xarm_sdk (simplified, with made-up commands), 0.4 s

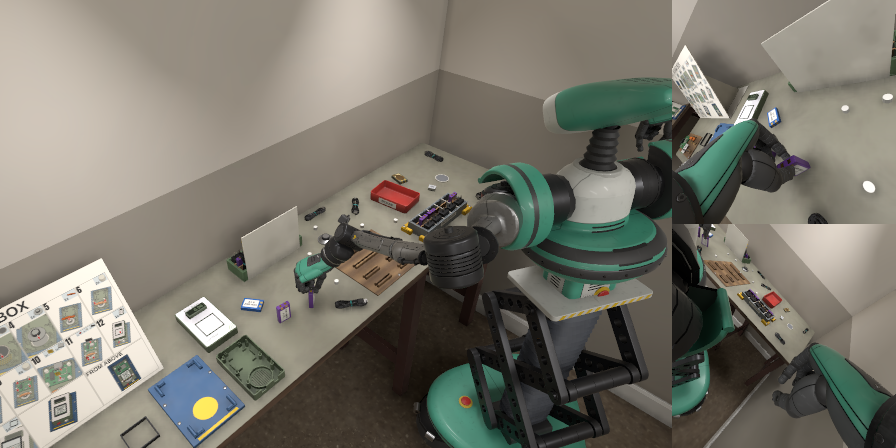R 211 -330 322, 1 0 -100, 71 71 0, 3, tips 15 34 124, 16 60 125, 6 43 74, -10 40 66, -22 39 60. L 197 644 57, 0 0 -100, -31 -95 0, 0, tips 15 -35 125, 16 -57 126, 6 -43 72, -10 -41 64, -21 -39 58. Base. Camera -658 815 964, 76 -21 -62, -27 -96 0
right.set_servo_cartesian([211.0, -330.4, 321.8, 179.9, 0.4, 135.0])
right.set_gripper_position(29)
right.move_thumb(15.2, 33.6, 124.4)
right.move_index(15.8, 60.4, 125.3)
right.move_middle(6.2, 43.3, 73.8)
right.move_ring(-9.9, 40.0, 65.9)
right.move_little(-21.7, 39.2, 59.9)
left.set_servo_cartesian([196.9, 643.9, 57.2, 179.7, -0.1, -18.0])
left.set_gripper_position(0)
left.move_thumb(15.1, -35.3, 124.6)
left.move_index(16.3, -57.2, 125.6)
left.move_middle(6.2, -43.4, 71.8)
left.move_ring(-10.2, -40.6, 64.1)
left.move_little(-21.1, -39.4, 58.0)
base.move(0.0, 0.0, 0.0)

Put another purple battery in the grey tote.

right.set_servo_cartesian([211.2, -330.6, 321.8, 179.9, 0.4, 135.0])
right.set_gripper_position(28)
right.move_thumb(15.0, 34.2, 124.5)
right.move_index(15.7, 60.4, 125.3)
right.move_middle(6.6, 43.0, 73.7)
right.move_ring(-10.0, 39.9, 66.1)
right.move_little(-21.5, 39.3, 60.0)
left.set_servo_cartesian([197.2, 643.9, 74.7, 179.8, -0.1, -18.0])
left.set_gripper_position(3)
left.move_thumb(17.2, -50.7, 119.5)
left.move_index(18.9, -42.6, 119.8)
left.move_middle(6.2, -43.4, 67.4)
left.move_ring(-10.2, -40.6, 61.1)
left.move_little(-21.0, -40.0, 54.3)
base.move(0.0, -0.1, 0.0)
